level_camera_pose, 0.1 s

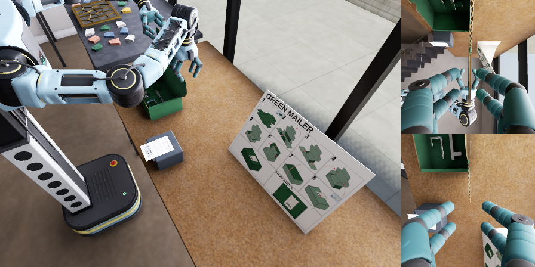R -59 591 751, -3 100 -2, 88 4 47, 40, tips 18 -28 131, 19 28 131, -19 28 131, -19 -28 131. L -196 565 1005, 41 42 -81, 88 3 47, 23, tips 18 19 131, 19 -19 131, -19 -21 131, -19 20 131. Base. Camera 1629, 0 79 61, 100 1 0
R485648438497600498588504547040t500500500i500500500m500500500r500500500 L451641501541542419588503547023t500500500i500500500m500500500r500500500 B500500500

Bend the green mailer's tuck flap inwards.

Rm500501500 L451641501541542419588503547014t500495500i500505500m500504500r500495500
